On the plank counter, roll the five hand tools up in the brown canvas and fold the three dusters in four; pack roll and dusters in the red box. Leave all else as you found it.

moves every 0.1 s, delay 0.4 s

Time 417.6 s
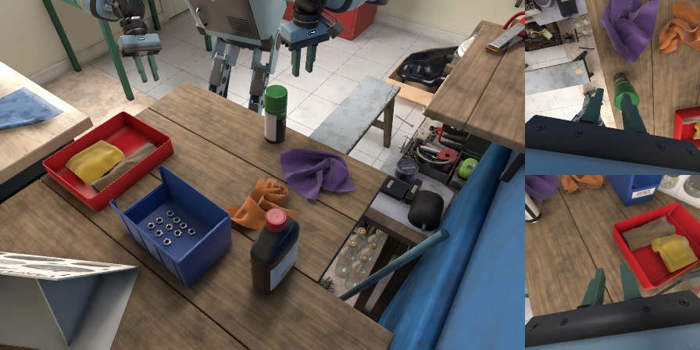C549 R415653479528568433420478444025e338612561 L524629447500600500413500451030e575595502

R516499526492501487500
R514499522493501488500
R511499516495500491500
R508499511497500494500
hold
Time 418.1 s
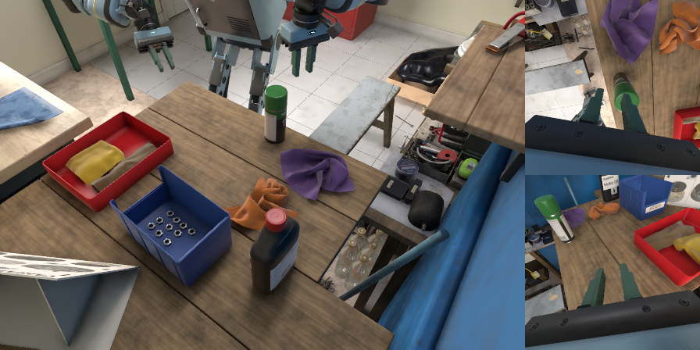C549 R425653494543548423415492447025e334628573 L524629447500600500413500451030e575595502

R501501502
hold
hold
B500500499
B500503490
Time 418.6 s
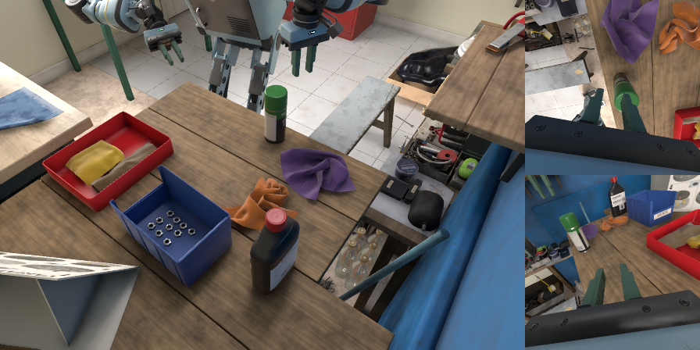C549 R430652501548535420414500449025e335640580 L524629447500600500413500451030e575595502

B499507478
B499508471
B500506479
B500503491
hold
B500500498
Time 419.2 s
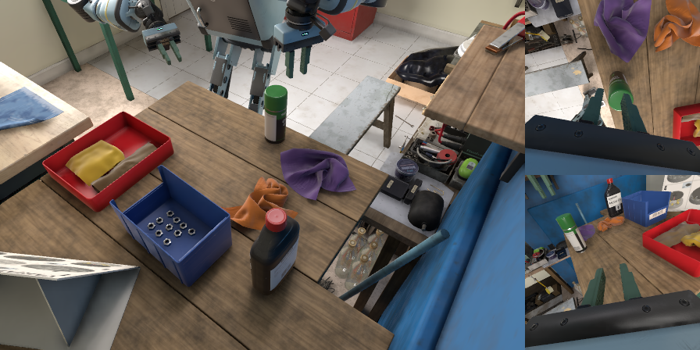C549 R428652503545535418412500452025e336640583 L519629445500600500411500455030e573595498

B500501496
B500502494
B500502493
B500502491
B499503490
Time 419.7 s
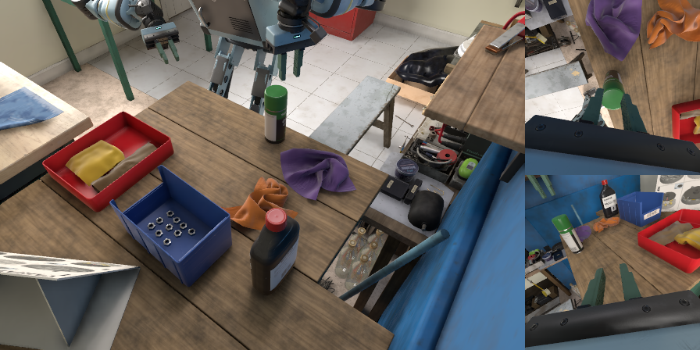C549 R426652504542535416411500455025e337640588 L515628443500600500409500458030e570595493

B499504488
B500504487
B500504486
B500504485
B499504485
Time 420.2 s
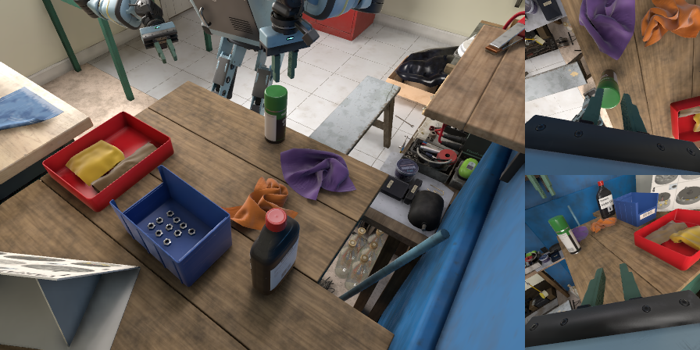C549 R424652505540535415409500458025e337640592 L511629441500600500408500461030e568595490

B499504484
B500505483
B500505482
B500505483
B499505482
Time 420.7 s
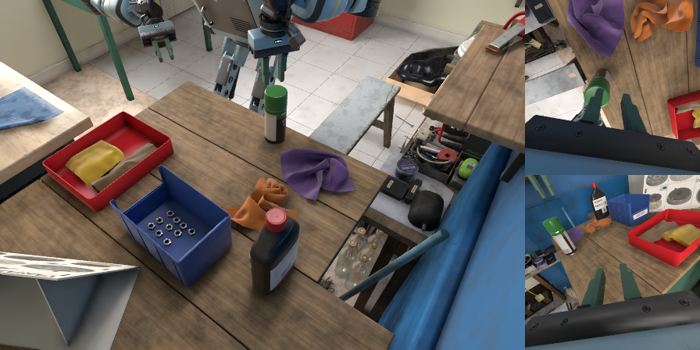C549 R421652506535535413407500463025e339640598 L504629438500600500406500466030e564595484

B499505482
B499505482
B500505483
B500505483
B500505483
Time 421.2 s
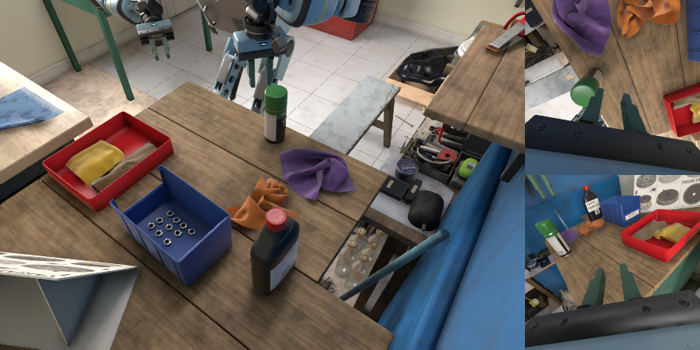C549 R417652509529535411405500469025e341640606 L496629435500600500404500472030e559595477

B499505484
B499505485
B500504486
B500504486
B500503487
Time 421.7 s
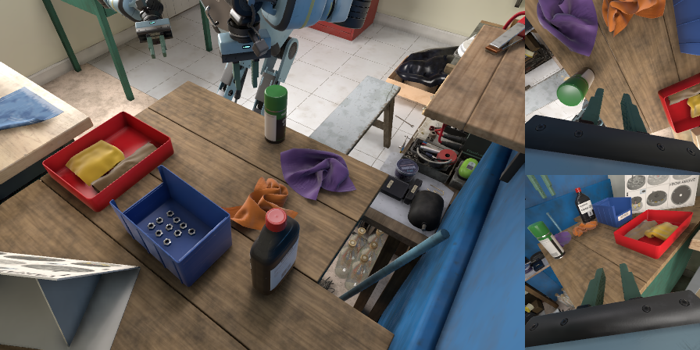C549 R414652511523535409403500475025e344640613 L488629433500600500402500479030e553595471

B500503489
B500503490
B499503491
B499502493
B500502495
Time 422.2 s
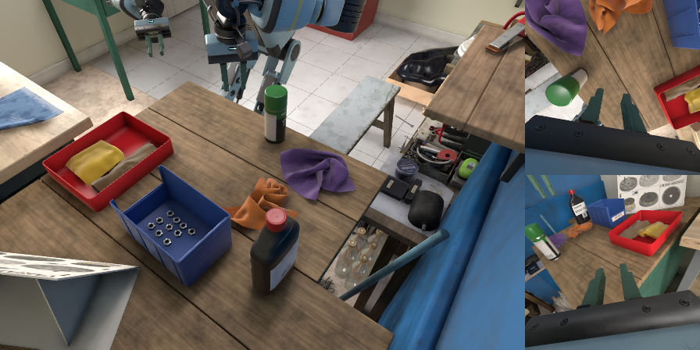C549 R411652514519535408402500480025e347640619 L481629431500600500401500484030e548595466

B500501496
B500501497
hold
hold
hold
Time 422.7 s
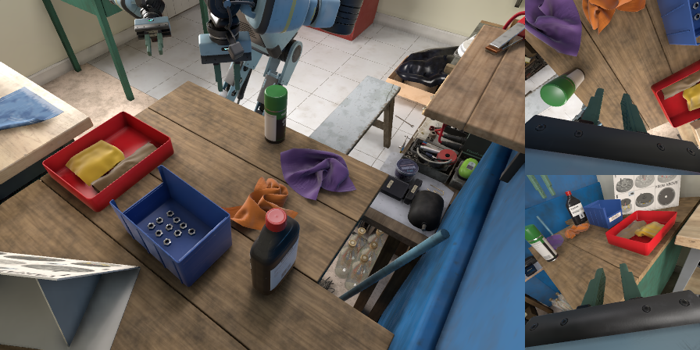C549 R410652515516535408401500483025e349640622 L477628431500600500401500486030e545595463

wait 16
L506502493
L513504485500499500500
L520506478500498500500
L524507474500498500500
L526507472500498500500
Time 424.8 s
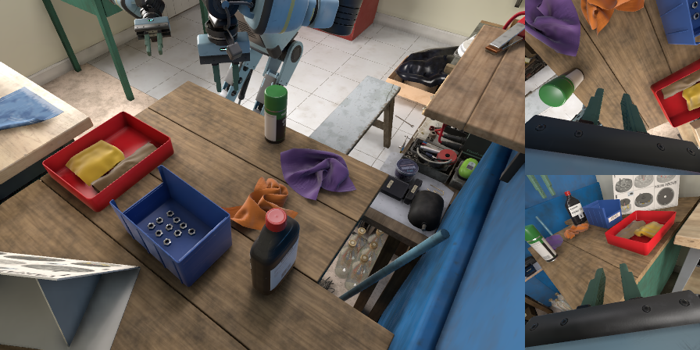C549 R410652515516535408401500483025e349640623 L477629431500600500401500487030e544595463

L525507472500498500500
L525507472500498500500
L525508472
L524509472499498500500
L524511472e498499498
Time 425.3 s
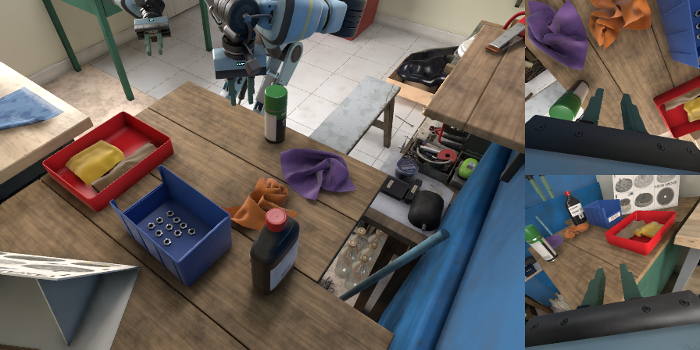C549 R410652515516535408401500483025e349640623 L487632419500600500401500484030e547597464

L523514473500499499500e495499497
L521517474e493501497
L520522476
L519523476
L519525477
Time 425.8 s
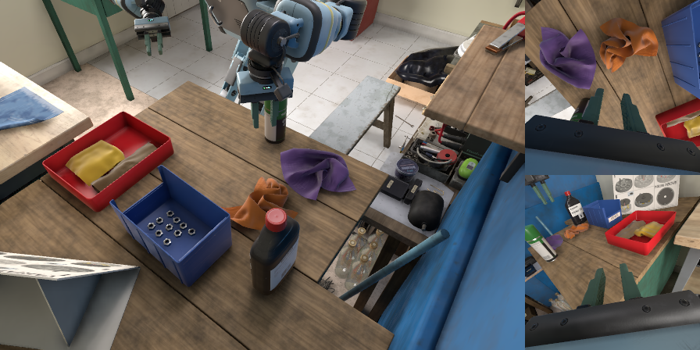C549 R410652515516535408401500483025e350640623 L501636404499600500402500481030e547598463

L518525478
L516522479
L514519482
L511515486
L507510491
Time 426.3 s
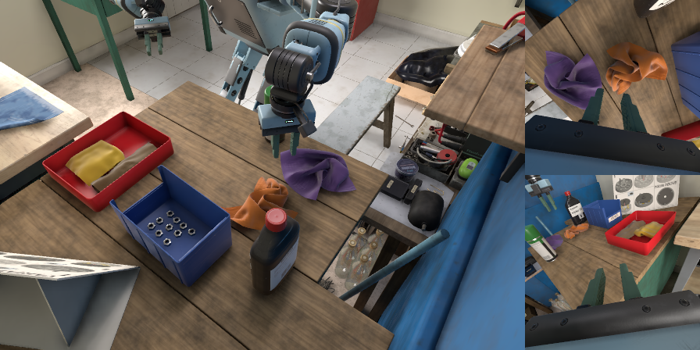C549 R410652515516535408401500483025e349640622 L512648391500600501402500480030e542600461

L503505495
hold
hold
hold
R500503500e504511503 L500503500
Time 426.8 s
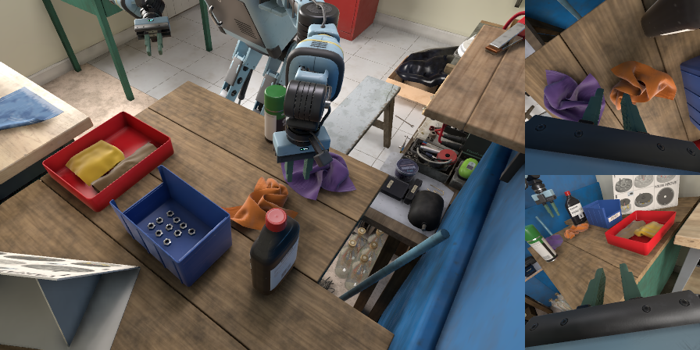C549 R410652515516535408401500483025e349640622 L519657382500600500402500481030e532604458

R500511500e512535506 L500511500e501518499
R500520500e518554507 L501520501e502533498
R500524500500500499500e521560507 L502525500e502539499
R500524500e522556506 L501524499500499500500e501537499
R500522500e521552504 L499522500e499535499
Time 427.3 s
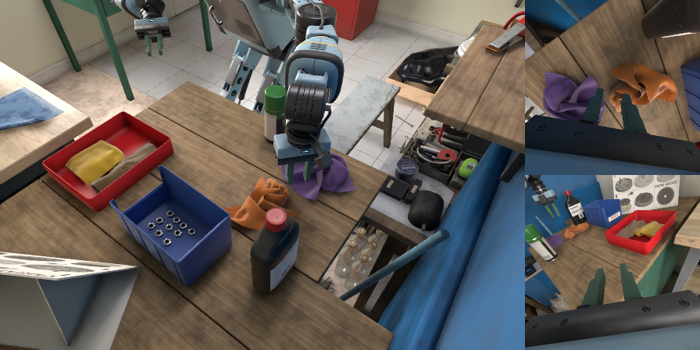C549 R410653515516535408401500483025e350642623 L519658382500600500402500481030e531604458

R499517500e519546500 L499516500e499532499
R499509499499501501500e518538497 L500508499499500500500e498526499
Re513522498 Le498514500
R500499500
hold
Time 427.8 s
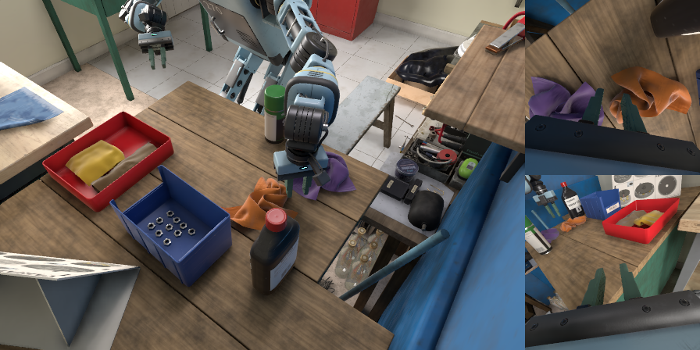C549 R410666515517535408401501483025e361670627 L519671382501600501402501480030e532623457

hold
hold
hold
Le503496500
hold
Le505493501
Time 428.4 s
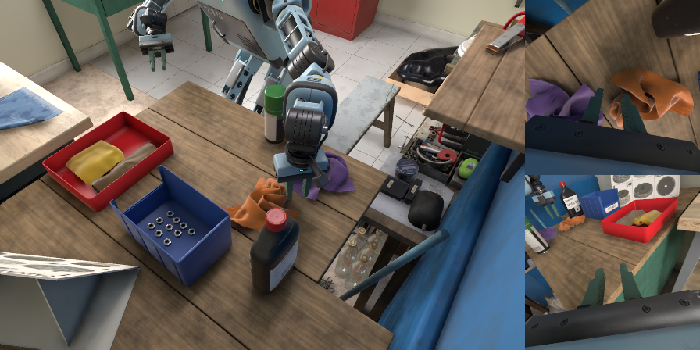C549 R410667515515534407401500484025e366681626 L519672382500600500402500480030e531630457

hold
Le505491501
hold
Le503492500
hold
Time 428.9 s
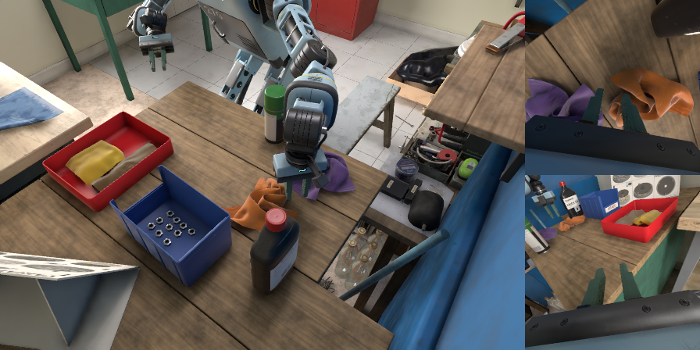C549 R410667515515534407401500484025e366681626 L519672382501600500402501480030e532628457

L500500500e503492501
Le503491501
hold
Le501493500
hold
